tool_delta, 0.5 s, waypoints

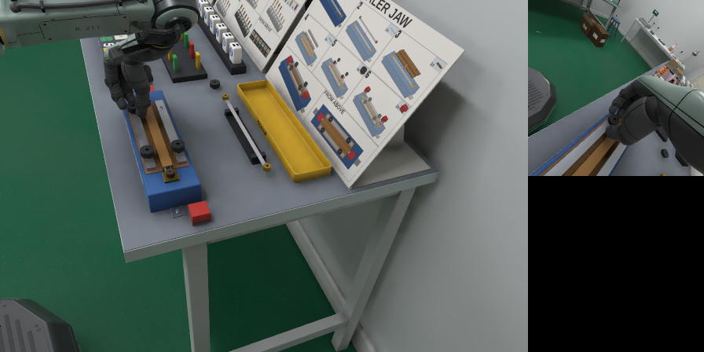R -220 485 711, 0 100 0, -72 0 69, 26, tips 19 34 149, 31 79 150, 9 79 150, -13 49 76. Base. Camera 1361, 5 68 73, 100 -7 0

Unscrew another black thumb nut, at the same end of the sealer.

R503501500499500599499t500500500i499500500m500500500r500499504 B500500500
